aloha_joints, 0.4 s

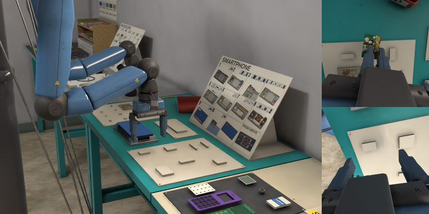R joints -5 -16 125 0 -109 -85, 328 -196 68, 0 0 -100, 100 0 0, 94. L joints 9 0 107 8 -86 -20, 510 252 68, 37 -9 -92, -21 -98 1, 11. Torso joints 702. Base. Camera -170 -1396 585, 39 87 -31, 91 -41 0
[0.159, -0.003, 1.862, 0.147, -1.493, -0.353, 0.12, -0.083, -0.278, 2.179, -0.004, -1.898, -1.490, 1.00, 0.702, 0.000, 0.000, 0.000]

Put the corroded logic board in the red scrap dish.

[0.141, 0.275, 1.510, 0.176, -1.424, -0.447, 0.09, -0.083, -0.278, 2.178, -0.004, -1.898, -1.490, 1.00, 0.702, 0.000, 0.000, 0.000]
